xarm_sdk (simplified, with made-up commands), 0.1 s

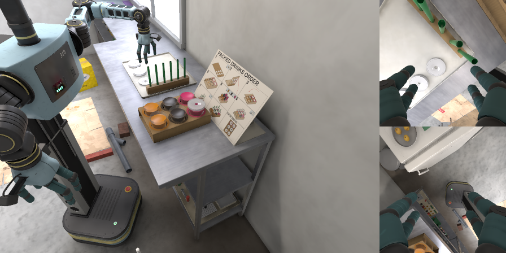R 308 -412 1188, 0 1 -100, -100 -9 0, 84, tips 18 -50 132, 19 50 131, -19 50 131, -19 -50 131. L 283 478 1090, 1 0 -100, -17 -99 0, 92, tips 19 54 131, 19 -54 131, -19 -53 131, -19 54 131. Base. Camera 673 -648 1698, -9 71 -70, 99 14 1
right.set_servo_cartesian([307.7, -412.4, 1188.3, 179.8, 0.3, -84.8])
right.set_gripper_position(638)
right.move_thumb(18.4, -49.8, 131.6)
right.move_index(18.6, 50.2, 131.3)
right.move_middle(-18.6, 50.1, 131.4)
right.move_ring(-18.6, -50.3, 131.1)
left.set_servo_cartesian([283.1, 478.2, 1089.5, 180.0, -0.6, -9.9])
left.set_gripper_position(697)
left.move_thumb(18.7, 53.8, 130.7)
left.move_index(18.6, -54.0, 130.8)
left.move_middle(-18.6, -53.5, 131.0)
left.move_ring(-18.6, 53.9, 131.0)
base.move(0.0, 0.0, 0.0)

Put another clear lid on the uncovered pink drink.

right.set_servo_cartesian([307.4, -412.4, 1188.4, 179.9, 0.2, -84.8])
right.move_index(18.6, 50.2, 131.4)
right.move_middle(-18.6, 50.1, 131.5)
right.move_ring(-18.6, -50.2, 130.9)
left.set_servo_cartesian([246.0, 507.2, 1039.3, 179.9, -0.1, -9.5])
left.move_thumb(18.7, 53.7, 130.6)
left.move_index(18.6, -54.6, 130.4)
left.move_middle(-18.6, -53.8, 130.9)
left.move_ring(-18.6, 53.7, 130.9)
base.move(0.1, -0.1, 0.0)
